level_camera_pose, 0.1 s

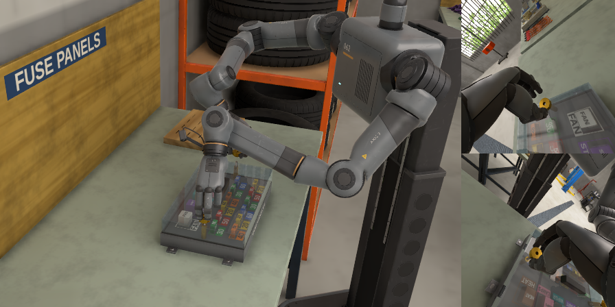R 58 740 1435, 0 100 0, 96 0 -27, 22, tips 17 27 124, 25 67 125, 6 64 124, -14 43 56. L -25 745 1118, 1 100 -1, 7 1 100, 34, tips 17 -22 124, 26 -72 125, 6 -72 124, -13 -40 67. Base. Camera 872, 2 46 89, 100 -5 0
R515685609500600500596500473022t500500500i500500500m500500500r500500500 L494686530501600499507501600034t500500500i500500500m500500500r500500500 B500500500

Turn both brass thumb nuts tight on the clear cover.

R515686609500600500597500475007t500512497i499492498m500497498r500499501
